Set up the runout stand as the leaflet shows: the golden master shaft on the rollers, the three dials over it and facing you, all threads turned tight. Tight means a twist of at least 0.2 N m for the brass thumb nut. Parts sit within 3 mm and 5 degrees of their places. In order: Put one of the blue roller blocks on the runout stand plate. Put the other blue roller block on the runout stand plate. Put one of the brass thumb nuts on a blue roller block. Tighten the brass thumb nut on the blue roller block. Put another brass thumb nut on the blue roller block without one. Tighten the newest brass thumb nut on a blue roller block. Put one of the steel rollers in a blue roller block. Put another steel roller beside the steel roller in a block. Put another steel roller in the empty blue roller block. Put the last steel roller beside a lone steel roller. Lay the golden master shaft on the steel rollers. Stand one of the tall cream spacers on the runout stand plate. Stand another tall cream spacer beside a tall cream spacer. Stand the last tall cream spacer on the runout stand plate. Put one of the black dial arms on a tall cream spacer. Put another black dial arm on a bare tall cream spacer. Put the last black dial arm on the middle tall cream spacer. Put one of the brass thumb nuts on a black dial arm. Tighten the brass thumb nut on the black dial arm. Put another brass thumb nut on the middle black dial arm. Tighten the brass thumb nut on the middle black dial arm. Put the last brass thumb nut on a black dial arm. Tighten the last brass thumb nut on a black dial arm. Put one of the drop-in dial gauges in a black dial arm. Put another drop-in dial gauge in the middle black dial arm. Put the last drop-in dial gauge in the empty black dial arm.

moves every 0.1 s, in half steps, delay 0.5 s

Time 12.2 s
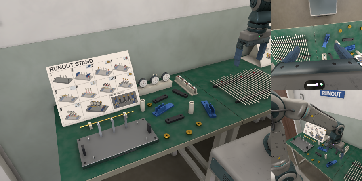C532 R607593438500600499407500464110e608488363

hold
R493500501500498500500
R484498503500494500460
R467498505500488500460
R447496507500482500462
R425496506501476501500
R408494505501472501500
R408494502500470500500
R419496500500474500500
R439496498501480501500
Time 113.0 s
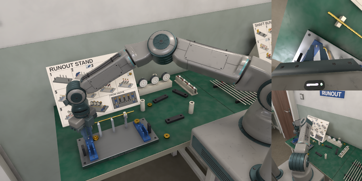C532 R437656405500600500544500590000e518564419

R500500500499600501500e498488491
R499498499499620501500
R500498500500620500500
R500498500500620500500
R501500499500622500500e497484484
R500498500500622500500
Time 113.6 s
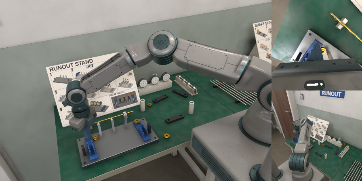C532 R437656405500600500564500577000e517563418

R500500500499620501500
R500500500499620501500
R501498501500622500500
R500498500500622500500
R500500497499620501500
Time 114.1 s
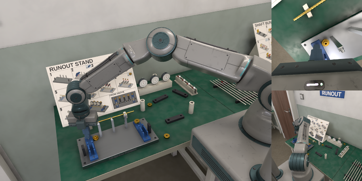C532 R437656405500600500597500476000e516558414

R500500500499620501500
R500500500497622500500
R500500500497622500500e495494480
R500498500499620501500
R500498500500620500500
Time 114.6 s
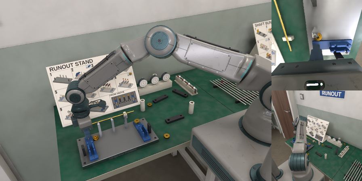C532 R437656405500600501531501405000e515555408

R500500497500620500500
R500500497499620501500
R500500500499622501500
R501498501497622500500
R500500500497620500500
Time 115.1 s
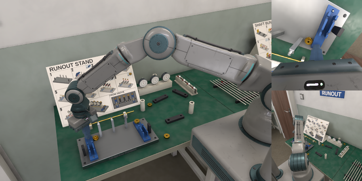C532 R437656405500600500420500439000e513551400

R500500500499620501500
R501500499500620500500
R500500500500620500500
R500500500500612500534e496504477
R500500500499572501500
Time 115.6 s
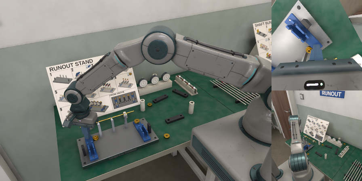C532 R437656405500600500411500546000e511551391

hold
R500498500500504500500
R501500499501492499500
R500500500501450499500
R500500500500404500500
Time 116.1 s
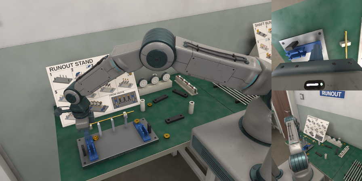C532 R437656405500600501489499599000e510551385

R500498503500382500500
R501498501501380501500
R501500501503380500500
R501500501501378499500
R501500501501378499500
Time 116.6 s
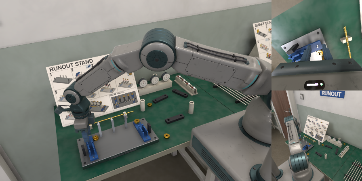C532 R437656404500600501486499599034e510551385

R500500500500380500500
R501500499500380500500
R501500501501380499500
R501500501501380499500e507510534
R500500500500378500500
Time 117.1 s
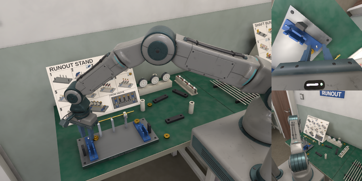C532 R437656405500600501405500532034e511551393

R501500501500378500500
R500500500503380500500
R500500500503380500500
R503500500501380499500
R501500501501380499500
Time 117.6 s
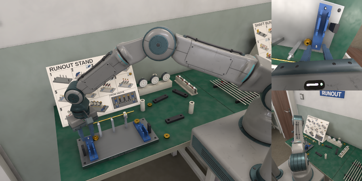C532 R437656404500600500430500428034e513552401

R500500500500378500500
R500500500500378500500
R501500501501380499500e507520526
R501500499501380499500
R500500500500380500500
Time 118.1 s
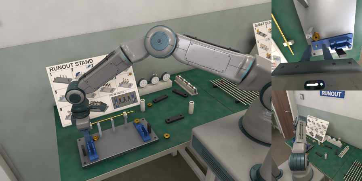C532 R437656405500600501535501406034e515555409

R501500501500378500500
R501500501501378501500
R500502500503378500500
R500500500501388499466
R500500500500430500500
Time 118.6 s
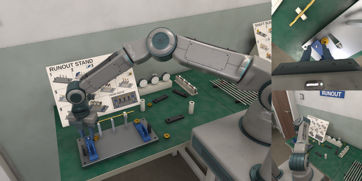C532 R437656404500600500600500491034e516560415

R501500501500474500500
hold
hold
hold
R500500497499550501500e499498499
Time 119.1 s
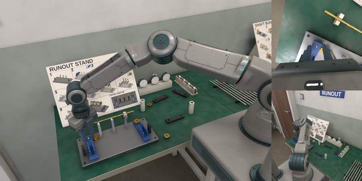C532 R437656405500600501553500585026e517563419

R500500497499600501500
R500500500500620500500
R500500500500622500500
R500500500499622501500
R500500500499620501500e497488487
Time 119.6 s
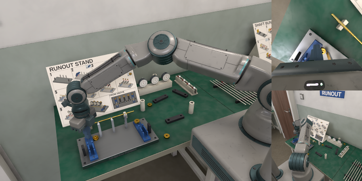C532 R437656405500600500555500584000e518563419

R500500500499620501500
R500500500500622500500
R500500500499622499500
R500500500497620500500
R500500500499620501500
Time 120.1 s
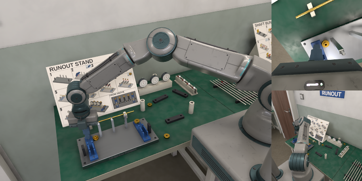C532 R437656404499600500599501487000e516559415

R500500500500622500500
R499500499500622500500
R499500499499620501500
R500500500499620501500e496490477
R500500500499620501500
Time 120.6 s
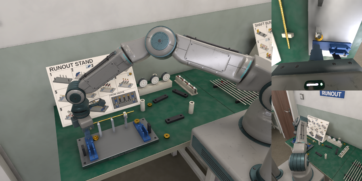C532 R437656405500600500531500405000e515555409

R500500500499622501500
R501500499497622500500
R501500499497620500500
R500500500500620500500
R499500499500620500500
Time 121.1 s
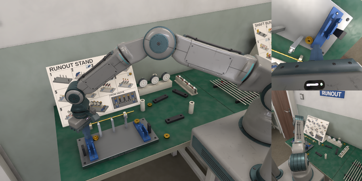C532 R437656405500600500428500431000e513552401

R499500499499620501500
R500500500499622501500e496498477
R500500500499622501500
R500500500497620500500
R501500499499612499534
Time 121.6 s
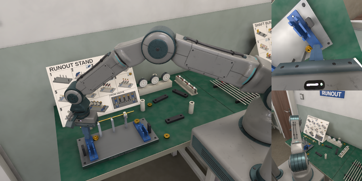C532 R437656404500600500406500535000e511551393

R500500500500572500500
hold
hold
R500500500500490500500
R501500499500450500500
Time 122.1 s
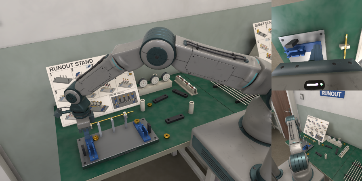C532 R437656404500600500489500599012e510551386

R501500501501406499500
R501500501503384500500
R501500501501378501500
R501498501500378500500
R501498501501380499500
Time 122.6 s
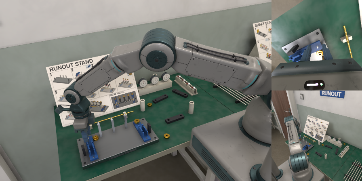C532 R437656404500600500486500599034e510551386

R500500500501380499500
R500500500501378499500e508506536
R501500501500378500500
R501500501500380500500
R501500499501380499500
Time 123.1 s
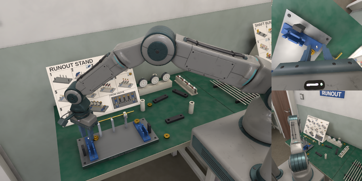C532 R437656405500600500405500532034e511551393

R500500500503380500500
R501500501500380500500
R501500501500380500500
R500500500501378499500
R500500500501378499500
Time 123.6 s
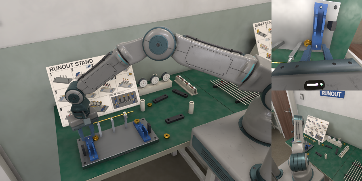C532 R437656404500600500430500428034e513552402

R500500500500380500500e507516529
R501500501501380501500
R503502500503380500500
R500500500501378499500
R500500500501378499500
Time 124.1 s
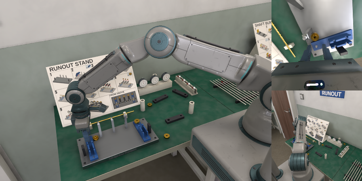C532 R437656404500600500535500406034e515555409

R501500501500380500500e504520523
R501500499500380500500
R501500501500380500500
R500500500501378499500
R501500501501386499466
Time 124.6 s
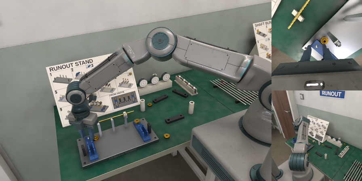C532 R437656405500600501600500491034e516559415

R500500500500428500500
hold
hold
hold
hold
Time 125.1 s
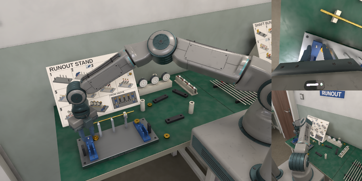C532 R437656405500600500553500585034e517564419

R500500500500550500500e501498499
R500500500500600500500
R500500500499622501500
R500500500500622503500
R500500500500622503500
R500500500499622501500
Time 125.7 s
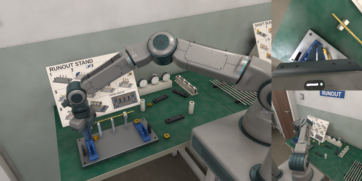C532 R437656404500600500546500589005e517564419

R500500500497622500500e497488484
R501500501499622499500
R500500500500622500500
R500500500500622500500
R501500499499622501500
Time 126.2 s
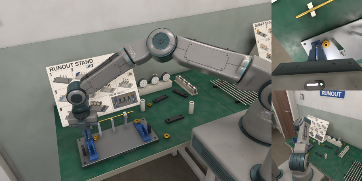C532 R437656404499600500600501499005e516560416

R501500499497622500500
R501500499499622499500e494492478
R501500499499622499500
R500500497499622501500
R500500497499622501500
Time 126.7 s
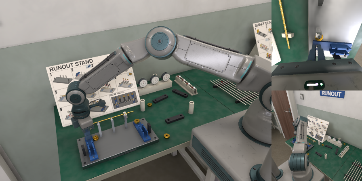C532 R437656405499600500531501405005e515555409

R499500499499622501500
R499500499497622500500
R500500497499622501500
R500500497499622501500
R500500497499622501500
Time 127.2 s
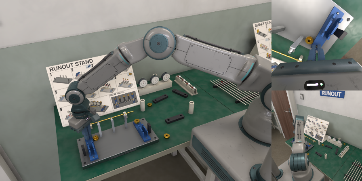C532 R437657405500600501436500423005e513553403

R499500499497622500500
R499500499499620499500e496502474
R499500499500622500500
R500500497499622501500
R500500497499612501529
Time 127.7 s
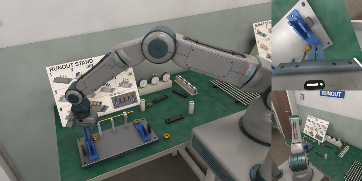C532 R437657405499600500407499536005e511551393

R502500496497572500500
hold
hold
R501500501501492499500
R501500501501450499500
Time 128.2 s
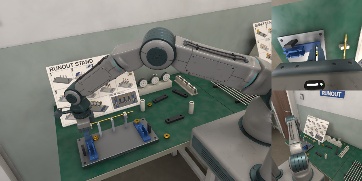C532 R437657405499600500489500599013e510551386

R501500501500404500500
R500498503500384500500
R501498501501380501500
R500500500503378500500
R500500500501378499500
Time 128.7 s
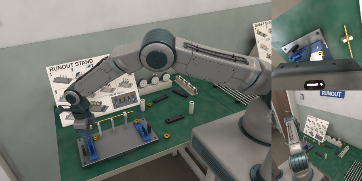C532 R437657404500600500486500599034e510551386

R501500501501380499500
R501500501500380500500e508504539
R500500500500380500500
R501500501500380500500
R501500499501378499500
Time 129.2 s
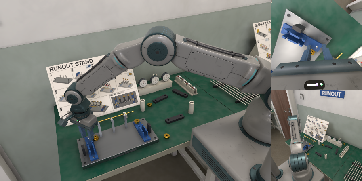C532 R437657404500600501405500531034e511551393

R501500501503378500500
R501500501501380499500
R500500500500380500500
R500500500500380500500
R501500501501380499500e508516530
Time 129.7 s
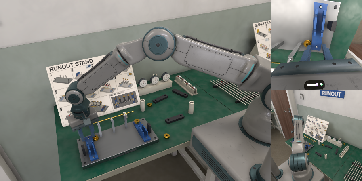C532 R437657404500600500431500428034e513553402

R500500500501380499500
R501500501500378500500
R501500499500378500500
R500500500501380501500
R500500500503380500500
